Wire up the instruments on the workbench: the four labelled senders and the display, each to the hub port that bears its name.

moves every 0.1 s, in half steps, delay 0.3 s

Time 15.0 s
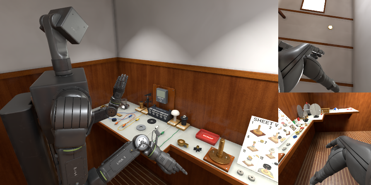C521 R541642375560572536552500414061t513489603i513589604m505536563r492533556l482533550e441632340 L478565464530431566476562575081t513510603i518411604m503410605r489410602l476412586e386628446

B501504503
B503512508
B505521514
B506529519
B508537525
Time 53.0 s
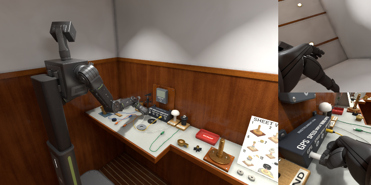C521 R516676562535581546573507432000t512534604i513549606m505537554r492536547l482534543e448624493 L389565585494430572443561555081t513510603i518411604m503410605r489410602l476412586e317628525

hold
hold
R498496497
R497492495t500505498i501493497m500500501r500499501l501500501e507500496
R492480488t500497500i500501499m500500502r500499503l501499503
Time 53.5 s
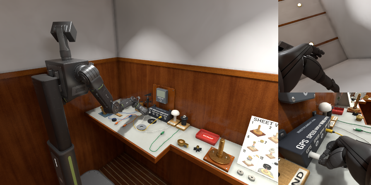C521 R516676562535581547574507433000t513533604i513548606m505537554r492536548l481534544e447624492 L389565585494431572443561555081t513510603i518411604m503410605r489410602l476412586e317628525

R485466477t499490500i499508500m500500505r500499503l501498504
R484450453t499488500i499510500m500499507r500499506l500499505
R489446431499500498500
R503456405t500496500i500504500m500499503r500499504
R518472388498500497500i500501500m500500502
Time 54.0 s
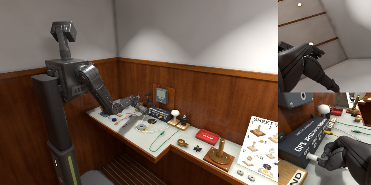C521 R514673560535581547574507433005t513527604i513552605m505537557r492535551l482533547e447625489 L389565585494430572443561555081t513510603i518411604m503410605r489410602l476412586e316628525

R530486378m500500501
R536494376498500497500e489508407
R540498374497500495500e489502409
R540500374e492496410
R540500374497502495500e499490407
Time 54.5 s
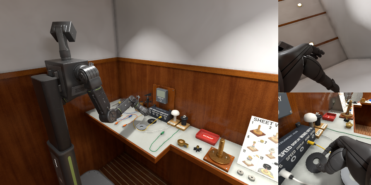C521 R516665538536581546574506433014t512521604i513558605m505536562r492534556l482533550e444630471 L389565585494430572443561555081t513510603i518411604m503410605r489410602l476412586e317628525

R540500374e503484405
R541498376498500497500e504478407
R539500377498500497500e504474411
R541510383498500497500e504472421
R541522394498500497500e506476439
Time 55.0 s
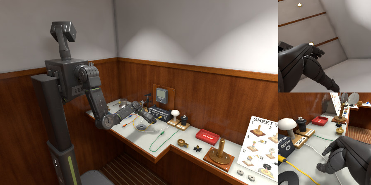C521 R525666511538581545574502433014t512521604i513558605m505536562r492534556l482533550e443629450 L389565585494430572443561555081t513510603i518411604m503410605r489410602l476412586e317628525

R541542431498500497500e510486475
R534556468e512500507
R521546496e510506520
Re504504514
hold
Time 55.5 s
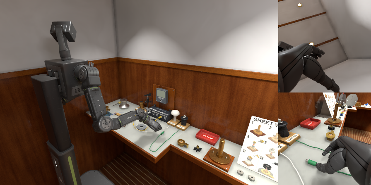C521 R535672489540581544574500433014t512521604i513558605m505536562r492534556l482533550e445624436 L389565584494430572443561555081t513510603i518411604m503410605r489410602l476412586e317628525

hold
hold
R508516512
R518532524
R522542526500502500500
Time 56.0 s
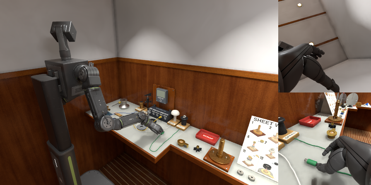C521 R537675489540581544574500433014t512521604i513558605m505536562r492534556l482533550e446624437 L389565585494430572443561555081t513510603i518411604m503410605r489410602l476412586e317628525

R516538521
R507532510
R502524503
hold
R497504499
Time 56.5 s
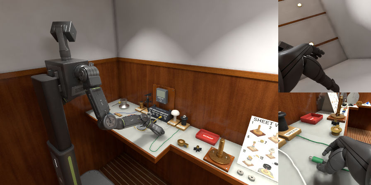C521 R540683493540581543574500432014t512521604i513558605m505536562r492534556l482533550e448626445 L389565585494431572443561555081t513510603i518411604m503410605r489410602l476412586e317628525

R497502499
Rt499499500
hold
Rt499502500i500497500
Rt499504500i500495500
R499500498498500501500i500494500
Rt499504500i500494500
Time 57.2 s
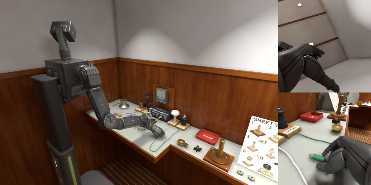C521 R540684494540581543574500432014t513521604i513558605m505536562r492534556l482533550e449626447 L389565585494430572443561555081t513510603i518411604m503410605r489410602l476412586e317628525

Rt499504500i500493500
Rt499504500i500493500
R498500501t499505500i501493500
R497488502t500505499i501493498
R495472503t501512496i503486494m500500498r500500498l501500498e502496484
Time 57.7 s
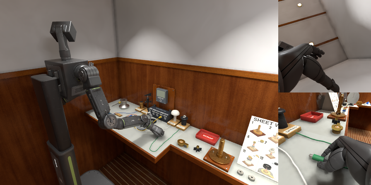C521 R540684493540581543574499432006t513526605i513551606m505536562r492534556l482533550e449626447 L389565585494430572443561555081t513510603i518411604m503410605r489410602l476412586e317628525

R492446505t501517493i503482491m500500497e501494476
R485424510t501512496i501489496r500500497e499492472
R473406520501500502500t501511497i501491497m500500497l500500498e492494477
R460400533501502502500t502513496i502489496r500500498e489498486
R446408552502502503500t502514495i502487495m500500497r500500498l500500498e486506504
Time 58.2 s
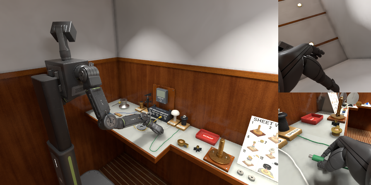C521 R539677495540581543573499432004t512526605i513548605m505536560r492534554l482533548e449626443 L389565585494430572443561555081t513510603i518411604m503410605r489410602l476412586e317628525

R436424570t503516495i503485494r500500498l501501498e483514525
R432448587502502503500t502518494i503483493m500500497r500500498e473524554
R431468600504502502500t502520493i503481492r500500498l500500498
R434486607504502502500m500500498r500500498l500500498
R438500610504502502500m500501498r500501498
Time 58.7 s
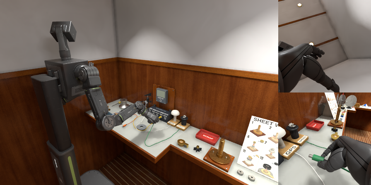C521 R528659506539582543573501431003t513527604i514549606m505537556r492533550l483534545e445627445 L389565585494430572443561555081t513510603i518411604m503410605r489410602l476412586e317628525

R449516609t503513496i498486494l500501499
R462532611502502503500t506507498i496491496
R481552606502502503500r499501499e506498589
R497564598t505511496i501489496
R513568587t502514495i502488496r500501499
